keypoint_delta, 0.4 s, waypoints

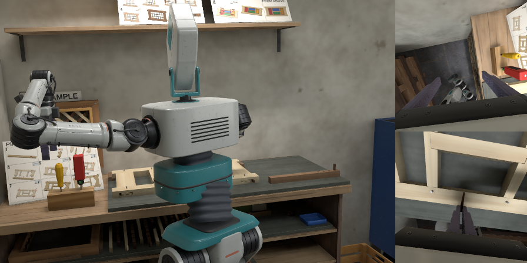R -104 534 1718, 5 98 -21, 98 -1 22, 7. L -540 313 1359, 0 100 0, -17 0 98, 128. Base. Camera 620, -1 19 98, 100 4 0

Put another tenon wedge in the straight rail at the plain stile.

R371500431503501504491502501 L500500500500501500500501500 B500500500
